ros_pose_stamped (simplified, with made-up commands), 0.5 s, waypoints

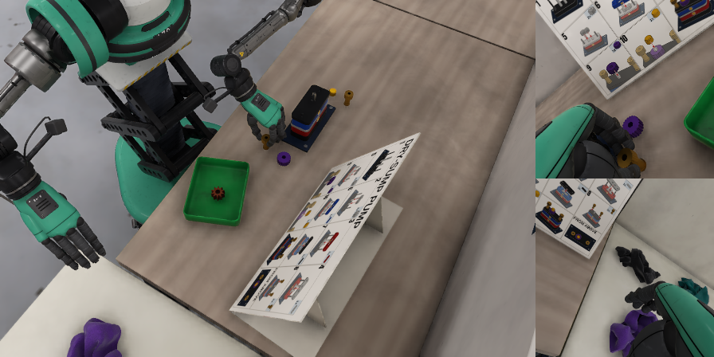R 462 -480 208, 0 0 -100, 100 0 0, 96, tips 15 -12 123, 21 106 124, 4 106 125, -13 107 122, -28 104 102. L 493 7 42, 7 2 -100, -98 -21 -7, 17, tips 15 -29 124, 21 -60 126, 4 -61 126, -12 -54 122, -28 -56 109. Base. Camera 953 -508 997, -34 39 -86, 74 67 1
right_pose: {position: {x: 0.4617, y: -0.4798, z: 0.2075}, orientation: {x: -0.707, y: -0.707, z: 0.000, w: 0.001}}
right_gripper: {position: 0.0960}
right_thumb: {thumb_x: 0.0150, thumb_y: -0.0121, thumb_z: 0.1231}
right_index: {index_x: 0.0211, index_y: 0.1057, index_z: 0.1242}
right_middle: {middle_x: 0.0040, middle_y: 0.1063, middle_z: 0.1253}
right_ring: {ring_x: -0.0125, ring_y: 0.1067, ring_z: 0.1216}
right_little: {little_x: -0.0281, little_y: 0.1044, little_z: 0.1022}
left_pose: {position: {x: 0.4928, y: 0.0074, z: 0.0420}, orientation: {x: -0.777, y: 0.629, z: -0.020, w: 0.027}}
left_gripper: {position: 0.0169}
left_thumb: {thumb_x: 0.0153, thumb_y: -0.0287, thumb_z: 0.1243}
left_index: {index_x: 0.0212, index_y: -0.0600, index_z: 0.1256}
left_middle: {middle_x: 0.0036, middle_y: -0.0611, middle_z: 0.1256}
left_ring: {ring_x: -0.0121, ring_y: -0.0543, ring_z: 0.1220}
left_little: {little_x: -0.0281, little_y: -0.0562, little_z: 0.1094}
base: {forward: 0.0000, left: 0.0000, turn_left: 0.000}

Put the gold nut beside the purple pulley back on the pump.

right_pose: {position: {x: 0.4617, y: -0.4797, z: 0.2075}, orientation: {x: -0.707, y: -0.707, z: 0.000, w: 0.000}}
right_thumb: {thumb_x: 0.0149, thumb_y: -0.0120, thumb_z: 0.1231}
left_pose: {position: {x: 0.4934, y: 0.0079, z: 0.0566}, orientation: {x: -0.774, y: 0.632, z: -0.020, w: 0.027}}
left_gripper: {position: 0.0021}
left_thumb: {thumb_x: 0.0163, thumb_y: -0.0406, thumb_z: 0.1212}
left_index: {index_x: 0.0203, index_y: -0.0517, index_z: 0.1228}
left_middle: {middle_x: 0.0039, middle_y: -0.0562, middle_z: 0.1239}
left_ring: {ring_x: -0.0121, ring_y: -0.0539, ring_z: 0.1220}
left_little: {little_x: -0.0280, little_y: -0.0558, little_z: 0.1094}
